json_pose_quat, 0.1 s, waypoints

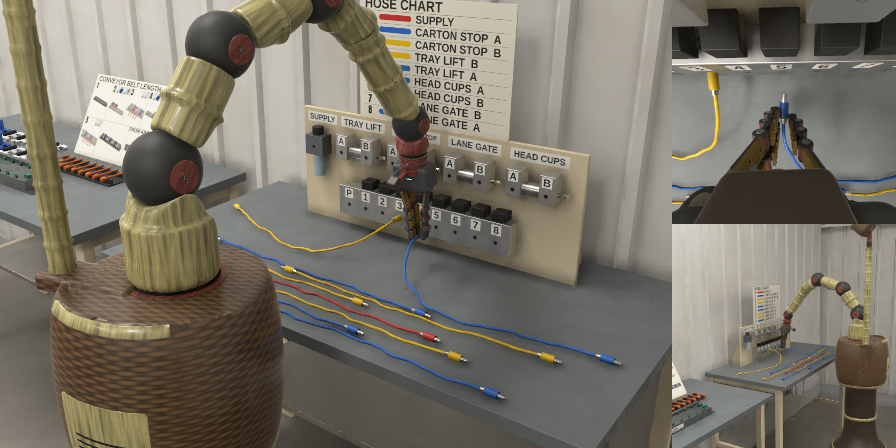R 678 -242 94, 16 -4 -99, -24 -97 0, 14. Base. Camera -929 -726 805, 85 37 -38, 39 -92 -2
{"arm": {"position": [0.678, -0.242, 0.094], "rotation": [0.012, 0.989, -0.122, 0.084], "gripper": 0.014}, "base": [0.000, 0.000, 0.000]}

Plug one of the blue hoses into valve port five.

{"arm": {"position": [0.695, -0.247, 0.092], "rotation": [0.013, 0.988, -0.126, 0.091], "gripper": 0.000}, "base": [0.001, 0.000, 0.001]}
